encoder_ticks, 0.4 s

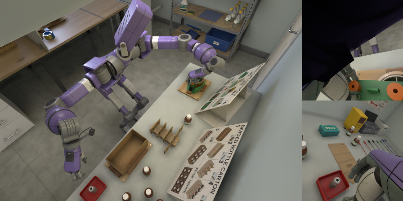R joints 142 95 -77 94 61 -94 45, 419 -620 176, 0 0 -100, 57 -82 0, 40, tips 15 20 125, 23 74 125, 6 74 125, -10 40 66. L joints 133 33 -91 59 127 -113 -114, 544 197 94, 0 0 -100, 86 52 0, 19, tips 15 -30 124, 24 -64 125, 6 -65 125, -11 -43 56. Torso joints 261. Base. Camera 794 -569 935, -38 46 -81, 80 60 -3
3662,3128,1170,3112,2744,983,2560,40,15,20,125,23,74,125,6,74,125,-10,40,66,3566,2421,1009,2715,3494,757,747,19,15,-30,124,24,-64,125,6,-65,125,-11,-43,56,261,0,0,2048

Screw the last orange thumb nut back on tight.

3604,3131,1221,3115,2749,988,2565,40,15,20,125,23,74,125,6,73,125,-10,40,66,3589,2526,996,2827,3552,930,1011,25,15,-27,124,24,-68,125,6,-69,125,-11,-43,55,261,0,0,2048
